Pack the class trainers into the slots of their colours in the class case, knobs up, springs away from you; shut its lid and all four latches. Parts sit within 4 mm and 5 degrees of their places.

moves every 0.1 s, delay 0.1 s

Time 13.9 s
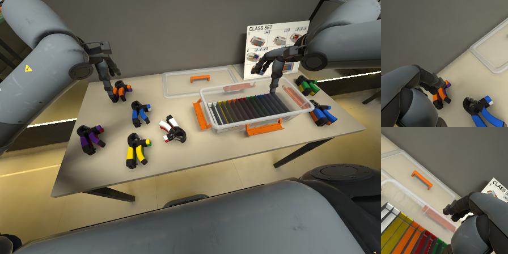C556 R570576350501600500479500598096t517487622i529606624m506607625r482607621e604498246 L433574342500600501521501402096t517513622i529394623m506393625r482393621e383568257

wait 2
Lr501511501
Lr504542495
Lr505563468
Lr504551450
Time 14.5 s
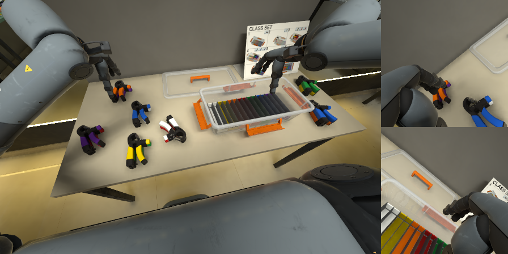C556 R570576350501600500479500598096t517487622i529606624m506607625r482607621e604498246 L433574342500600501521501402096t517513622i529394623m506393625r486438613e383568257

Lr501523457
hold
Lr500501493
Lr500499496
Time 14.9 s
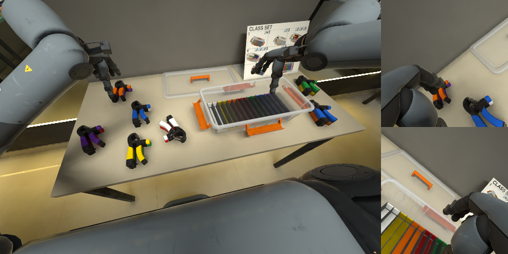C556 R570576350501600500479500598096t517487622i529606624m506607625r482607621e604498246 L433574342500600501521501402096t517513622i529394623m506393625r487461570e383568257

Lr500499497
Rr501490501 Lr500499498
Rr504458495
Rr505437468
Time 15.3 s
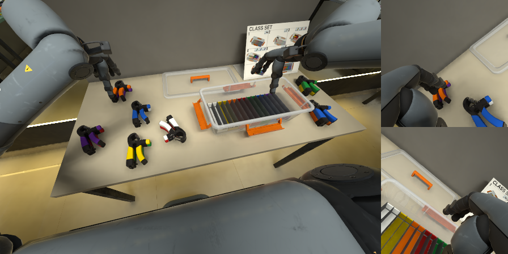C556 R570576350501600500479500598096t517487622i529606624m506607625r484590622e604498246 L433574342500600501521501402096t517513622i529394623m506393625r487460567e383568257

Rr503450449
Rr501478455
hold
Rr500500492
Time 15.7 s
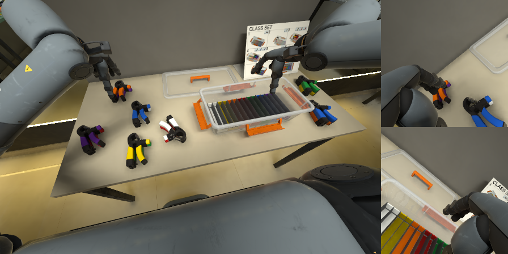C556 R570576350501600500479500598096t517487622i529606624m506607625r487540570e604498246 L433574342500600501521501402096t517513622i529394623m506393625r487460567e383568257

hold
R500497500 L500497500
R500491500e500491500 L500491500e500491500
R500484500e500482501 L500484500e500483499
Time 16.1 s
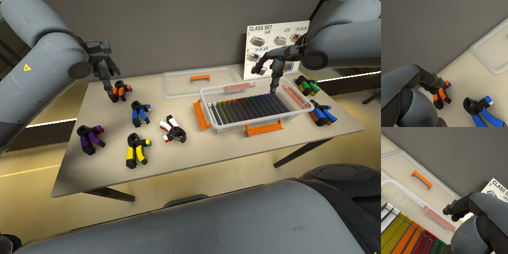C556 R570576350501600500479500598096t517487622i529606624m506607625r487540567e604498246 L433574342500600501521501402096t517513622i529394623m506393625r487460567e383568257

R500478499e500478500 L500478499e500478500
R500474499e501480498 L500474499e500477502
R500475500e501481498 L500475500e500478502
R500480500e500481500 L500480500e500480500
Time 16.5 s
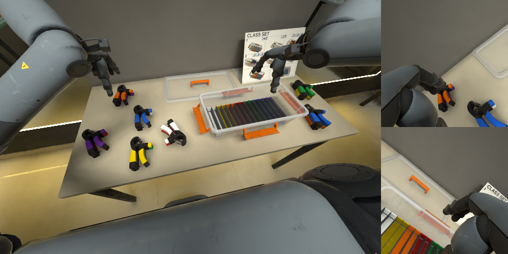C556 R570574350501600501479500598096t517487622i529606623m506607625r487540567e604498245 L433572342500600501521501402096t517513622i529394623m506393625r487460567e383567258

R500481500e500480500 L500481500e500481500
R500480500e500480500 L500480500e500480500
R500481500e500480501 L500481500e500481500
R500487500e499479503 L500487500e500483498
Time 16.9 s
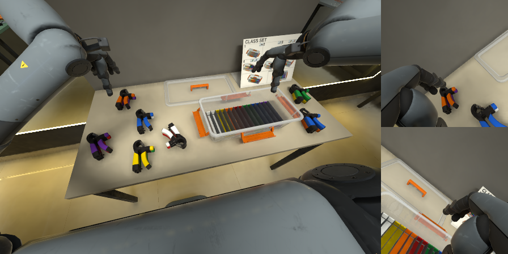C556 R570575350501600500479500598096t517487622i529606623m506607625r487540567e604498245 L433573342500600501521501402096t517513622i529394623m506393625r487460567e383567258

R500495500 L500495500
hold
hold
hold
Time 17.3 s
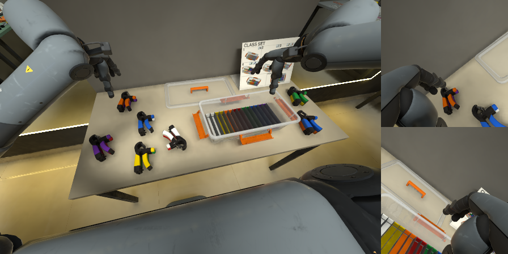C556 R570576350501600500479500598096t517487622i529606623m506607625r487540567e604498246 L433574342500600501521501402096t517513622i529394623m506393625r487460567e383568257

hold
B499500498
B493500488
B484500470
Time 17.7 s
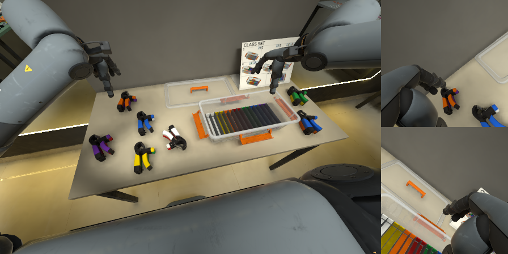C556 R570576350501600500479500598096t517487622i529606623m506607625r487540567e605498245 L433574342500600500521500402096t517513622i529394623m506393625r487460567e384568256

R502499497 L502498498 B476501453
R504498495 B471502444
R504498496 L504497497 B472501448
B479501462
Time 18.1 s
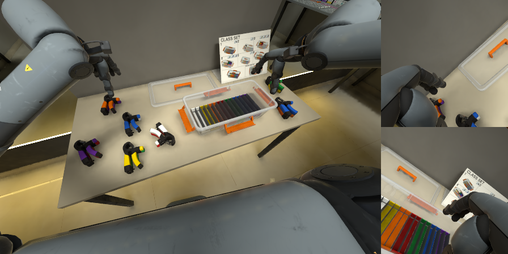C556 R570576350500600501479499598096t517487622i529606623m506607625r487540567e603498246 L433574343500600501521501402096t517513622i529394623m506393625r487460567e382568258

L496502502 B488500480
R494501505
L496503503
R499501502
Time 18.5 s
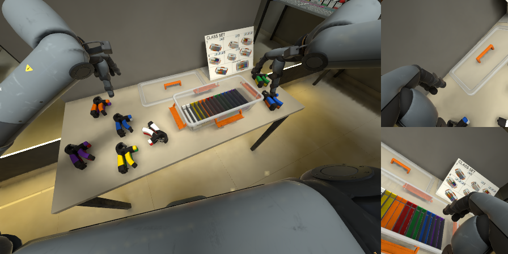C556 R570576350501600500479500598096t517487622i529606623m506607625r487540567e605498245 L434574342500600501521500402096t517513622i529394623m506393625r487460567e384568257

hold
hold
hold
hold
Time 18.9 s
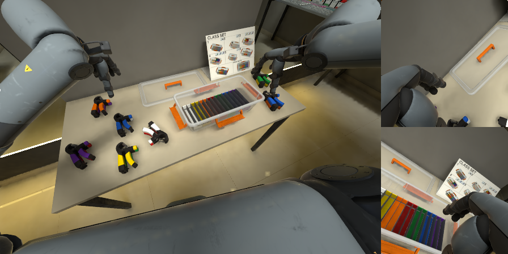C556 R570576350501600500479500598096t517487622i529606623m506607625r487540567e604498246 L433574342500600501521501402096t517513622i529394623m506393625r487460567e383568258

L499502501500501500500m500501500
L502510501500504500500t500497501i500501500m500502500
L505522500500508500500t500487503i500506502m500507501r500500498
L509539501500515501500t500496501i500502500m500503500r500500499
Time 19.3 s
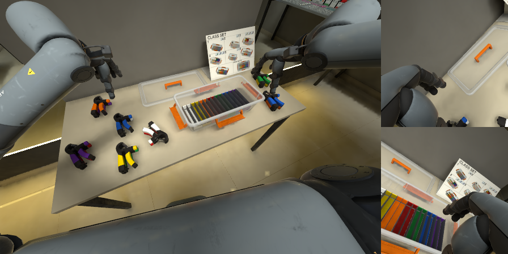C556 R570576350501600500479500598096t517487622i529606623m506607625r487540567e604498246 L434579342500600501514501401096t517509623i529396624m506396625r487460566e383570255

L511554502500520501500t500501500m500500499r500500501
L511562503500523500500i500498500m500498500r500500501
L512564503501524500500t500503499m500499500
L513564503501524501500
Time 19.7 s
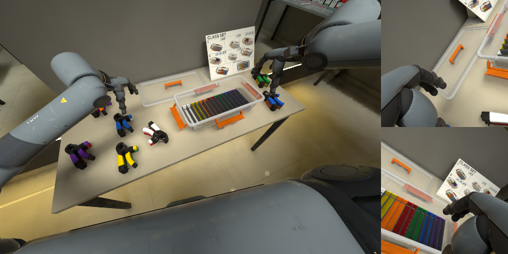C556 R570576350501600500479500598096t517487622i529606623m506607625r487540567e604498246 L440605344499600501481500402096t517509623i529396624m506396625r487460567e384580248

L513564502500524501500
L512563502500523500500
L511558503501521500500
L508543502501516500500
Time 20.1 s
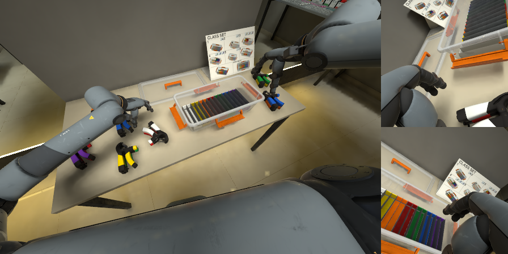C556 R570576350501600500479500598096t517487622i529606623m506607625r487540567e604498246 L445632345498600501449500414096t517510623i529396624m506396625r487460567e387587247

L505527501500510500500
L503512500500505500500
R500500500 L501503500
R500500500
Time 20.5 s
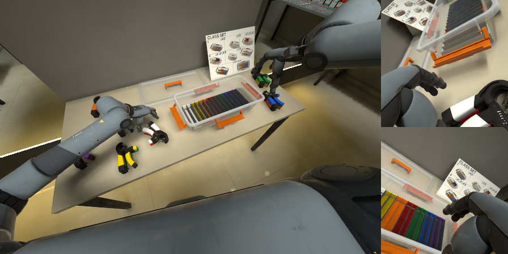C556 R570576350501600500479500598096t517487622i529606623m506607625r487540567e604498246 L446639345498600502440500420096t517510623i529396624m506396625r487460567e388588248

L500500500
L501501500t500493501i500505501m500503500
L503507502500501500500t500491501i499507501m500505500
L504515503500502500500m500505500
L504523504t500495500i500504500m500505500
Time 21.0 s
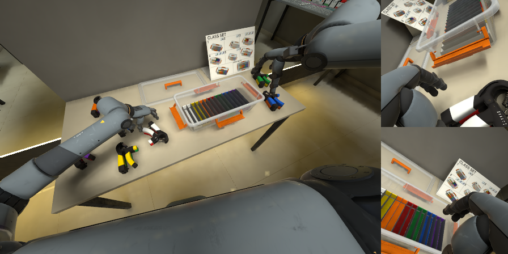C556 R570576350501600500479500598096t517487622i529606623m506607625r487540567e604498246 L447641346498600502440500420085t517503624i528402625m506400625r487460567e390590249

L503527503t500495500i500503500m500505500
L501526501t500495500i500503500m500505500
L500519501t500494500i500503500m500505500
L499511500t500494500i500503500m500505500
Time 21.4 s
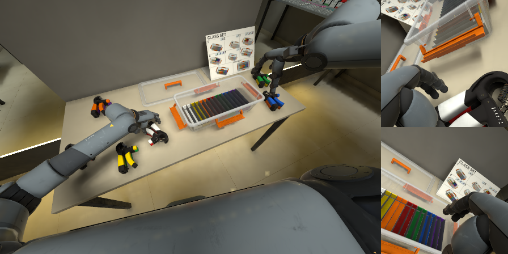C556 R570576350501600500479500598096t517487622i529606623m506607625r487540567e604498246 L448652347498600502439500421074t517497624i528406625m506406625r487460567e393594249

Lt500495500i500503500m500505500
L500501499t500501500i500503500m500505500
Li500503500m500505500
L500500500500501500500t500502500i500503500m500505500
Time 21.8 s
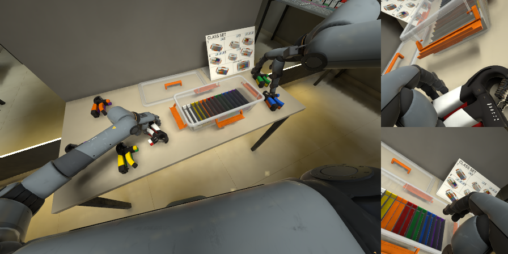C556 R570576350501600500479500598096t517487622i529606623m506607625r487540567e604498246 L448654347498600502439500421065t517493624i527410625m506412625r487460567e393594249

Li500503500m500499500
Li500503500
Li500503500
Li500503500
Li500503500
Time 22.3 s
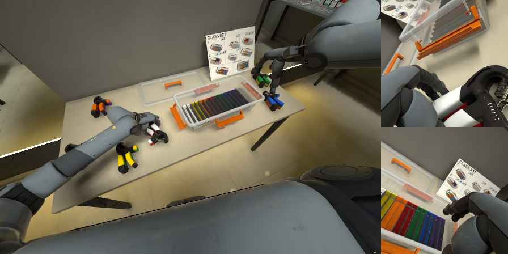C556 R570576350501600500479500598096t517487622i529606623m506607625r487540567e604498246 L448654347498600502438500421064t517495624i527416625m506412625r487460567e393594249

Li500504500
Li500504500
Li500504500
Lt500494500i500502500m500503500
Lt501480499i499508499m500509499r500500498
Lt502468496i499514498m500515498r500500497
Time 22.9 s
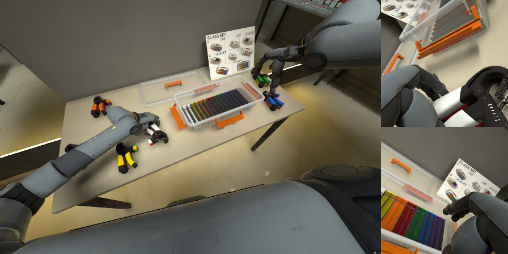C556 R570576350501600500479500598096t517487622i529606623m506607625r487540567e604498246 L448654347498600502438500421059t517492624i527419625m506414624r487460566e393594249

Rt500503501i500498501m500497500 Lt503466494i499518497m500515497r500500497
R498499501501500501500t500508502i499492501m500492500 L500498500t503465493i498520496m500517496r500500497
R495498502501500502500t500512502i499489501m500488500e506505501 L500495500t503465493i498521496m500518496r500500497
R491497504502500503500t500510501i499488500m500488500e511510502 L500486500r500500497
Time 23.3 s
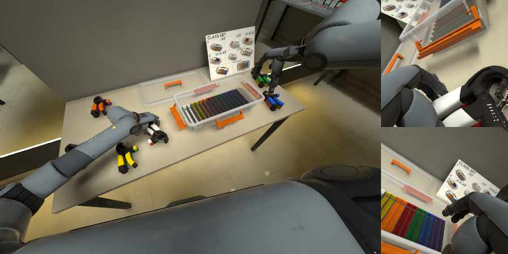C556 R569576350499600501479499598087t517495624i528598625m506599625r487540567e605499246 L448653347498600502438500421052t516489624i526421625m506417624r487460562e393594249

R487496507504499505500t500511500i499489500m500488500e512512503 L501475500m500515497r500500497
R483494508505499507500t500509500i499488500m500488500e512513505 L501461500
R479493510506499508500t500510500i499488500m500488500e509510507 L500451501500499500500r500499497
R477493511506499509500t500510500i499490500m500490500 L502449503499496498500e491480508
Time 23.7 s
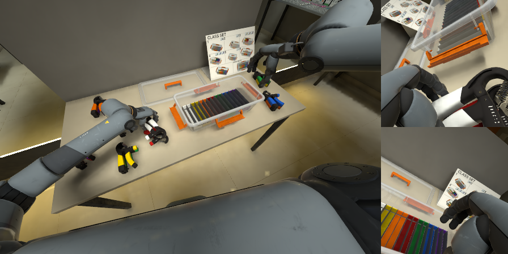C556 R561573355490599508479490597059t517507624i527582625m506584625r487540567e610504249 L448638347498600502439500421052t516489624i526422625m506418624r487460559e389588250

R477493512507499509500t500509500i500495500m500495500 L505453506497493496500
R477493512507499509500t500501500i500498500 L509464510494487493500t505466492r500499499
R477493511506499509500t501513498i499491499m500491498r500500498 L514475513492481489500
R478492512507499509500t500502500i500499500m500498500r500500499 L516481516492478488500
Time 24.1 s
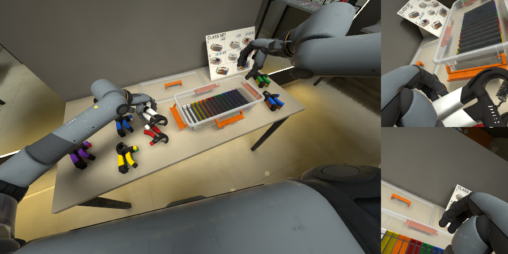C556 R550570360476596517480478595044t517516624i526575625m506577624r487540566e613508254 L452622351509599495455499411051t517488624i526422625m506418624r487458557e390585255

R478493512507499509500t500510498i500496499m500495499 L516484516492476487500
R477493512507499510500t499496500i500504500m500503501r500500501 L517484515491476487500
R476492512507499510500 L517485515491476487500
R476493512507499509500 L517484515492476487500
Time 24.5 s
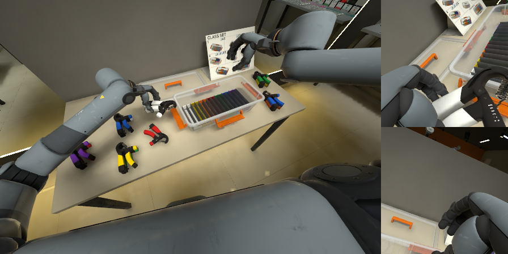C556 R539567366463589526482465592040t517518623i526575624m506576624r487540566e619519261 L460615358531594489490492401051t517488623i526422625m506418624r487458557e396588262

R477493512507499509500 L516485515492476487500
R477492512507499509500m500501500 L516485514491476487500
R477492512507499509500 L517485514491476487500
R476493513507499509500 L517485514491476487500
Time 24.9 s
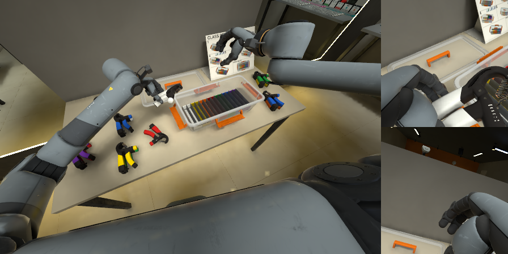C556 R529564371451580534487454588044t516516623i526576624m506577625r487540566e621533271 L468608364553584492523477405051t517488623i526422625m506418624r487458557e404591269

R477493513507499509500 L517485514492476487500
R477493512506499509500 L517485514492476487500
R477495511506499509500 L517485513491476487500
R478497510506499507500 L517485513491476488500
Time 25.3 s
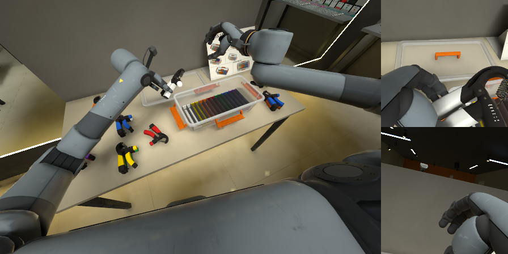C556 R518561377441570540492445583044t516516623i526576624m506577625r487540566e619550282 L476601371570571505548458423051t517488623i526422625m506418624r487458557e413592275

R481501510504500506500 L518485513491476487500
R483504510503500504500 L519485513492476487500e521497513
R485506509502500502500 L518485512492477488500
R489507507 L517485511492478488500
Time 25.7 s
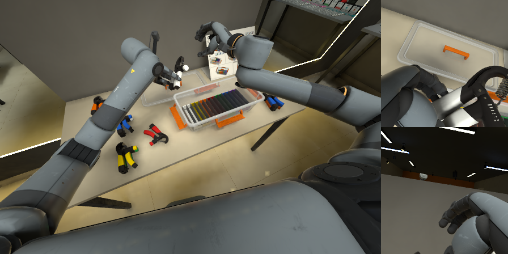C556 R510562382437564543495441580044t516516623i526576624m506577625r487540566e613562289 L485594377578559523561438451051t517488623i526422625m506418624r487458557e423591281

R492507505 L516487510493479489500
R495504503 L513490507495484492500
R497503501 L508493505497490495500
L503497502
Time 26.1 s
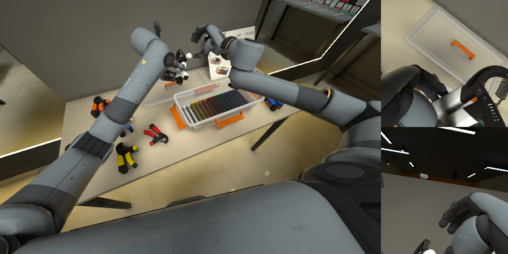C556 R508565384437564544495441580044t516516623i526576624m506577625r487540566e611566291 L490589382577551537562427472051t517488623i526422625m506418624r487458557e431589285

L500499500500499499500
hold
hold
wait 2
R497505504500501501500t500505500i500496500m500495500
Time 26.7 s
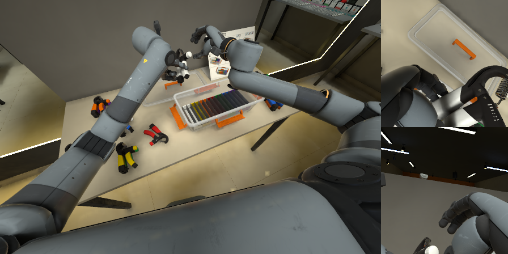C556 R508565384437564544495441580044t516516623i526576624m506577625r487540566e611566291 L490589382578550538561426473051t517488623i526422625m506418624r487458557e431589285

R494512508500502502500
R490517511500503502500t500505500i500496500m500495500
R487519514t500504500i500496500m500495500
R484518513t500504500i500496500m500495500
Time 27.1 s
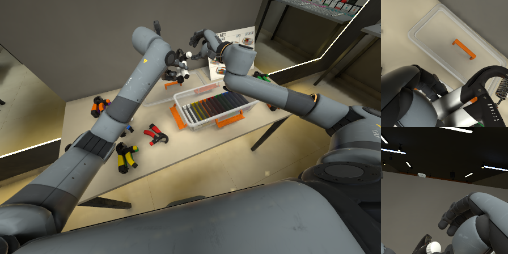C556 R504571388437563545499441581034t517521623i526572624m506572625r487540566e605575295 L490589382578550538562426473051t517488623i526422625m506418624r487458557e431589285

R485514510i500496500m500495500
R491508505501501500500t500504500i500496500m500495500
R497503502t500504500i500496500m500495500
Rt500504500i500496500m500495500 L501499499
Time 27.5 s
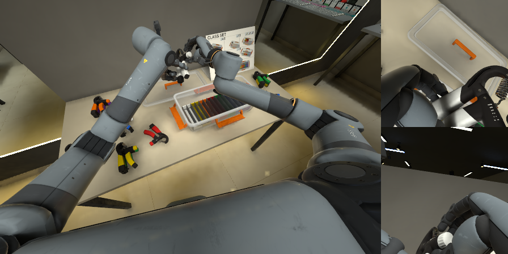C556 R499577391437562546500440580024t517525623i525567624m506565625r487540566e600580297 L490589382578550538561426473051t517488623i526422625m506418624r487458557e432589285

Rt500499500i500496500m500495500
Ri500496500m500495500
Ri500496500m500500499 Lt502467493m500514498r500499499
Ri500496500m500501499
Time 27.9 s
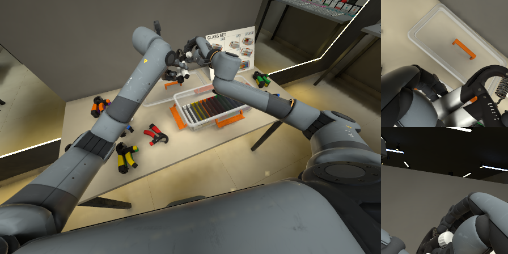C556 R500576392437562546500440580020t517525624i525562624m506561625r487540566e600580297 L490589382578550538561426473051t517488623i526421625m506418624r487458557e432589285

Ri500496500
Rt501513497i500496498m500493498r500500499
Rt502523494i499491497m500488496r500500497
Rt502520495i499493497m500491497
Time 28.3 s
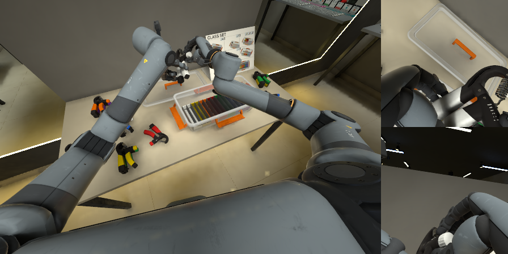C556 R499576392437562546500440580016t517527623i525560624m506559624r487540565e600580297 L490589382578550538561426473051t517488624i526421625m506418624r486457556e432589285

Rt502522494i499490497m500491496r500500497
Rt502523493i499489496m500490495r500500497
Rr500500497
Rt502522493r500500497
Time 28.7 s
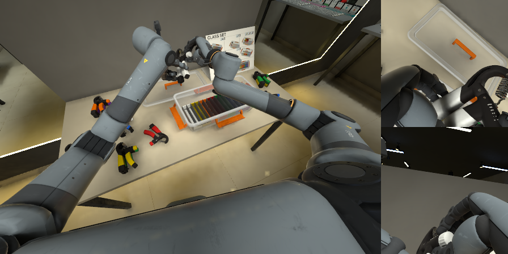C556 R499577392437562546500440580016t517528623i525560624m506559624r487540561e600580297 L490589382578550538561426473051t517488624i526421625m506418624r486457556e432589285

Rr500500497
hold
Rr500501498
R499499499
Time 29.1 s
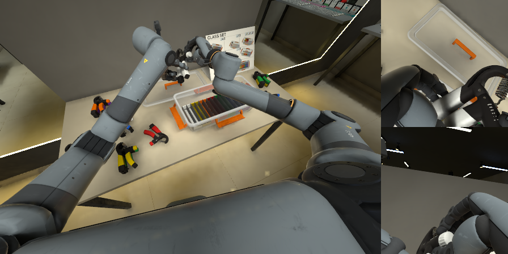C556 R499577392437562546500440580016t517528623i525560624m506559624r487541558e600580297 L490589382578550538561426473051t517488624i526421625m506418624r486457556e432589285

hold
Rr500501499 Lt501483498i499510499m500507499
L500498500t501500500i500501500m500501500
R500499500 Lt500500499i500499500m500500499
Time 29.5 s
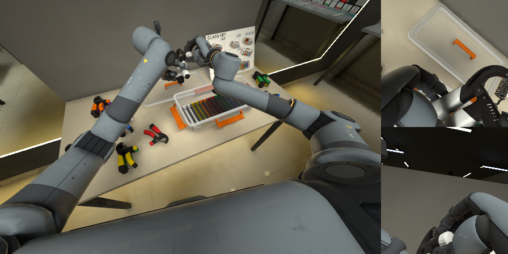C556 R499576391437562546500440580015t516528623i525561624m506560624r487542557e600580297 L490589382578550538562426473058t517491624i527419625m506415625r486457556e432589285

L500497499t500499500m500501500
R500499500m500489495r500501499 L498495498t500499500i500500499m500501500
R500498500t503521493 L494492497t500500501i500499500m500499500
R499498499 L487489493t500506500i501494500m500494500r500501504
